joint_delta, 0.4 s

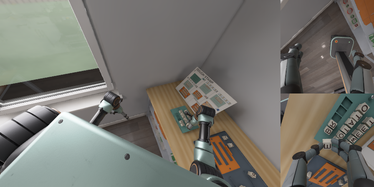R joints 12 0 82 0 -95 13, 485 -237 95, 0 0 -100, 97 -23 0, 18, tips 0 -18 145, 12 18 146, -12 17 146. L joints -17 17 122 17 -104 99, 322 291 154, 0 0 -100, 0 -100 0, 126, tips 0 75 145, 12 -74 147, -12 -74 147. Torso joints 892. Base. Camera 119 29 844, 54 23 -81, 39 -92 0

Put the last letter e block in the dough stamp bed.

R583437366438553828485t500508497i500493498m500494498 L499500501500500500500 B500500500
